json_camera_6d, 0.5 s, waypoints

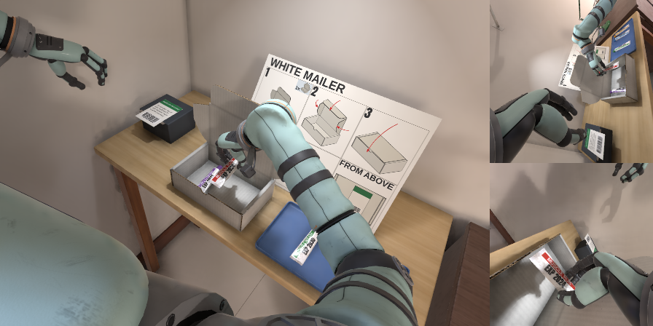R -27 -1 699, 7 57 82, -81 -45 38, 19, tips 13 22 104, 18 54 105, 3 54 105. L -307 -161 602, 9 43 90, -95 29 -4, 26, tips 13 -20 104, 18 -59 105, 4 -58 105. Base. Camera 1384, 7 -71 -70
{"right": {"position": [-0.027, -0.001, 0.699], "rotation": [-0.581, 0.693, -0.427, -0.811, -0.445, 0.380], "gripper": 0.019, "thumb": [0.013, 0.022, 0.104], "index": [0.018, 0.054, 0.105], "middle": [0.003, 0.054, 0.105]}, "left": {"position": [-0.307, -0.161, 0.602], "rotation": [0.283, 0.856, -0.434, -0.955, 0.295, -0.041], "gripper": 0.026, "thumb": [0.013, -0.020, 0.104], "index": [0.018, -0.059, 0.105], "middle": [0.004, -0.058, 0.105]}, "base": [0.000, 0.000, 0.000]}

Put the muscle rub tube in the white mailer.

{"right": {"position": [-0.045, 0.033, 0.765], "rotation": [-0.588, 0.695, -0.415, -0.805, -0.452, 0.384], "gripper": 0.004, "thumb": [0.015, 0.036, 0.101], "index": [0.017, 0.044, 0.103], "middle": [0.003, 0.051, 0.104]}, "left": {"position": [-0.307, -0.161, 0.601], "rotation": [0.282, 0.856, -0.433, -0.955, 0.294, -0.040], "gripper": 0.027, "thumb": [0.013, -0.020, 0.104], "index": [0.018, -0.059, 0.105], "middle": [0.004, -0.058, 0.105]}, "base": [0.000, 0.000, 0.000]}
